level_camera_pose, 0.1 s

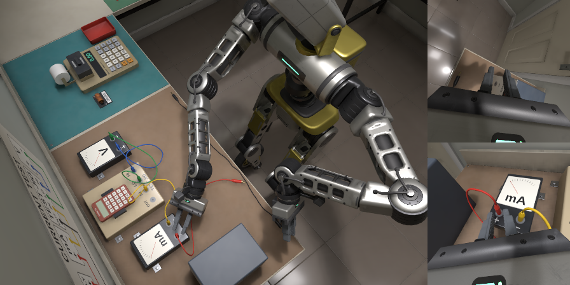R -98 1112 265, -32 60 -73, -92 -1 40, 21. L 235 1007 224, 11 76 -64, -61 -46 -65, 22. Base. Camera 1182, 1 89 46, 100 -1 0
R476778316468560427408499540021 L559752306511576436439454435022 B500500500

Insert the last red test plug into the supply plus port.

R478771323466561429409496540021
